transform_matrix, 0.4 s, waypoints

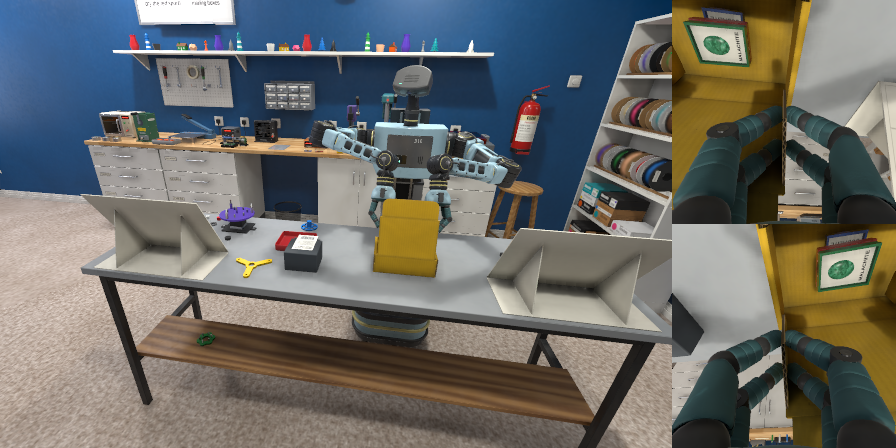R 544 -98 166, 38 -3 -93, 11 99 1, 0, tips 19 -7 130, 19 7 130, -19 9 131, -19 -5 131. L 545 92 165, 37 3 -93, -11 99 -1, 0, tips 19 7 131, 19 -7 130, -19 -7 130, -19 7 129. Base. Camera 1589 -95 637, -90 -14 -42, -16 99 2
right matrix: -0.921 0.107 0.375 0.544 0.104 0.994 -0.029 -0.098 -0.376 0.012 -0.926 0.166; gripper: 0.000; thumb: 0.019 -0.007 0.130; index: 0.019 0.007 0.130; middle: -0.019 0.009 0.131; ring: -0.019 -0.005 0.131
left matrix: -0.925 -0.106 0.366 0.545 -0.103 0.994 0.026 0.092 -0.367 -0.014 -0.930 0.165; gripper: 0.000; thumb: 0.019 0.007 0.131; index: 0.019 -0.007 0.130; middle: -0.019 -0.007 0.130; ring: -0.019 0.007 0.129
base: 0.000 0.000 0.000

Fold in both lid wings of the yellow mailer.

right matrix: -0.689 0.090 0.719 0.509 0.099 0.995 -0.030 -0.097 -0.718 0.051 -0.694 0.134; thumb: 0.019 0.004 0.124; index: 0.019 -0.009 0.122; middle: -0.019 -0.010 0.121; ring: -0.019 0.013 0.120
left matrix: -0.694 -0.088 0.714 0.510 -0.106 0.994 0.019 0.092 -0.712 -0.063 -0.699 0.133; thumb: 0.018 -0.005 0.125; index: 0.019 0.010 0.122; middle: -0.019 0.010 0.121; ring: -0.019 -0.007 0.122
